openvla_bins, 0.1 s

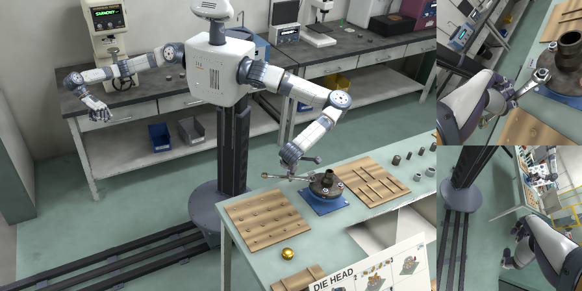R -563 -108 1637, -4 92 40, 98 11 -14, 22, tips 16 21 107, 17 72 108, 7 44 74, -10 40 66, -22 39 60. L 309 128 1461, 0 80 60, -24 58 -78, 13, tips 17 -28 125, 23 -57 124, 5 -55 122, -10 -43 56, -22 -42 51. Base. Camera 1906, -1 -79 -61

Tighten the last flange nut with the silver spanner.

128 128 128 128 128 128 59 128 128 128 128 128 128 128 128 128 128 128 128 128 128 128 127 130 126 128 123 124 0 128 128 128 128 128 128 128 128 128 128 128 128 128 128 128 128 128 128
